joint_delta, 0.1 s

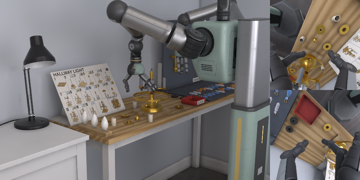R joints 131 46 -132 116 -69 20 20, 482 -276 215, 0 -1 -100, -68 73 -1, 37, tips 0 -28 145, 23 103 129, 0 27 146, -23 102 129. L joints 120 33 -122 119 -65 14 18, 461 156 173, 0 -1 -100, 90 43 0, 60, tips 0 47 144, 23 -102 129, 0 -31 132, -23 -102 129. Torso joints 695. Base. Camera -858 1639 630, 65 -73 -23, -75 -67 0

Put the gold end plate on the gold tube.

R500500500500500500500499t500500500i500500500m500499500r500500500 L481509481499518471467488t500491490i500500500m500503499r500500500 B500500500
